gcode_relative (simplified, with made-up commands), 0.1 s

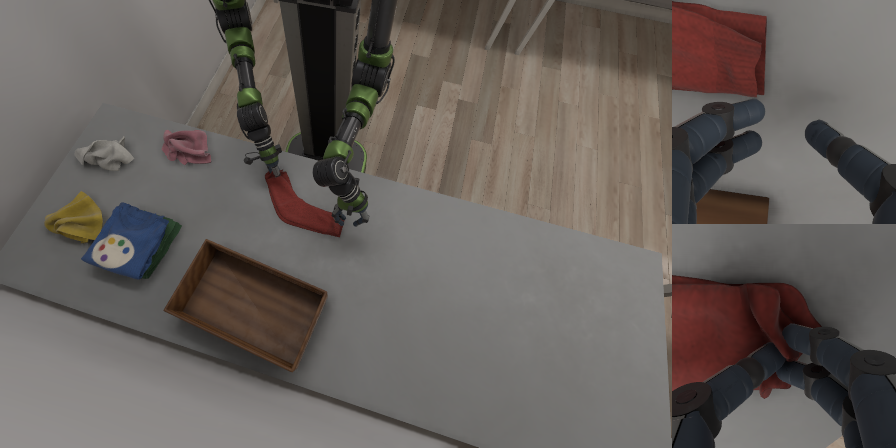R 351 -76 802, 0 0 -100, -76 -65 -1, 0, tips 0 -8 146, 12 7 148, -12 1 146. L 514 241 882, 18 -1 -98, 4 100 0, 26, tips 0 22 146, 12 -21 147, -12 -21 147. Base. Camera 870 273 1835, -33 -7 -94, -23 97 1

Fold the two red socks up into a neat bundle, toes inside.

T1 G91 G1 X0.9 Y0.4 Z3.0 A0.1 B0.0 C0.5 S0.0
T2 G91 G1 X0.0 Y0.0 Z0.0 A0.0 B0.0 C0.0 S26.1
